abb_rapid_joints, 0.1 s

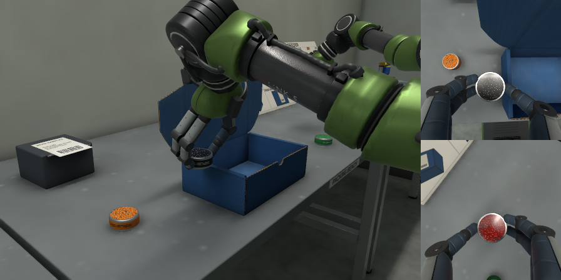R joints 35 23 80 35 -74 96, 621 -539 114, 24 -28 -93, -77 -64 0, 42, tips 0 -29 145, 12 30 146, -12 31 146. L joints 2 -2 113 43 -94 82, 518 153 114, 39 -4 -92, -12 -99 -1, 42, tips 0 30 145, 12 -29 146, -12 -30 146. Torso joints 628. Base. Camera 142 579 317, 61 -73 -30, -77 -64 1
T_ROB_R: MoveAbsJ [34.8,23.3,79.9,34.7,-74.2,96.2], vmax, fine, tool0;
T_ROB_R: g_MoveTo 42.2;
T_ROB_R: Set_thumb [0.0,-29.0,144.7];
T_ROB_R: Set_index [11.5,29.6,146.4];
T_ROB_R: Set_middle [-11.5,31.0,146.4];
T_ROB_L: MoveAbsJ [1.9,-2.0,112.9,42.7,-93.8,82.3], vmax, fine, tool0;
T_ROB_L: g_MoveTo 42.2;
T_ROB_L: Set_thumb [0.0,29.9,145.1];
T_ROB_L: Set_index [11.5,-29.4,146.1];
T_ROB_L: Set_middle [-11.5,-29.5,146.2];
Set_torso [628.1];
Set_base [0.0,0.0,0.0];

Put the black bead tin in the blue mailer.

T_ROB_R: g_MoveTo 27.1;
T_ROB_R: Set_thumb [0.0,-14.0,140.7];
T_ROB_R: Set_index [11.5,16.5,143.4];
T_ROB_R: Set_middle [-11.5,16.9,143.4];
T_ROB_L: MoveAbsJ [-9.0,-2.1,112.4,38.0,-83.6,90.8], vmax, fine, tool0;
T_ROB_L: g_MoveTo 27.2;
T_ROB_L: Set_thumb [0.0,15.3,141.7];
T_ROB_L: Set_index [11.5,-16.3,143.1];
T_ROB_L: Set_middle [-11.5,-18.9,143.5];
Set_base [-0.2,0.0,0.0];
